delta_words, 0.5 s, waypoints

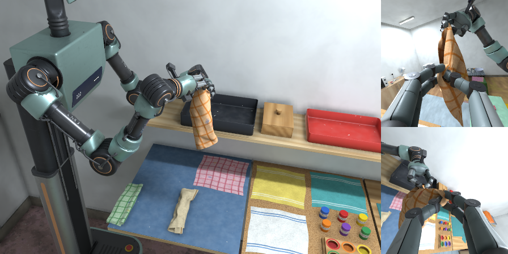R 46 515 995, 55 32 77, 67 -72 -18, 0, tips 0 -7 146, 12 4 148, -12 1 146. L 63 615 1102, 7 -11 -99, -97 23 -9, 0, tips 0 5 143, 12 -6 146, -12 -7 146. Base. Camera 1975, 1 56 83, 100 -2 0

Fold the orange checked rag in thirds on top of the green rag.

R left 2 up 29 away 12 tipnear 5 cw 3 tipright 6 open 1t500518490i500484492m500488494 L left 4 down 11 near 10 tipnear 3 cw 3 tipleft 10t500491496i500510495m500510496 B500500500
